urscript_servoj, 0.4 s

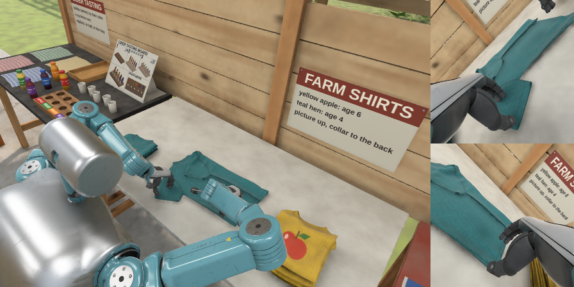R joints 130 40 -122 119 54 -59 89, 572 -157 64, 8 1 -100, 99 7 8, 55, tips 15 12 124, 21 82 125, 4 82 125. L joints 116 37 -111 132 49 -78 103, 486 118 26, 0 0 -100, -100 0 0, 45, tips 15 -17 124, 21 -77 125, 4 -77 125. Torso joints 166. Base. Camera -31 -578 906, 61 51 -60, 67 -74 4
servoj([2.2687, 0.7054, -2.1341, 2.0741, 0.9433, -1.0238, 1.5540]) # right
rq_move(108) # right
set_thumb([0.015, 0.012, 0.124]) # right
set_index([0.021, 0.082, 0.125]) # right
set_middle([0.004, 0.082, 0.125]) # right
servoj([2.0331, 0.6500, -1.9425, 2.2992, 0.8588, -1.3679, 1.7936]) # left
rq_move(136) # left
set_thumb([0.015, -0.017, 0.124]) # left
set_index([0.021, -0.077, 0.125]) # left
set_middle([0.004, -0.077, 0.125]) # left
set_torso([0.166])
set_base([0.000, 0.000, 0.0000])

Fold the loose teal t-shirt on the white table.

set_thumb([0.016, 0.012, 0.124]) # right
servoj([2.0199, 0.6472, -1.9483, 2.2936, 0.8426, -1.3647, 1.7971]) # left
rq_move(135) # left
set_index([0.021, -0.076, 0.125]) # left
set_middle([0.004, -0.076, 0.125]) # left
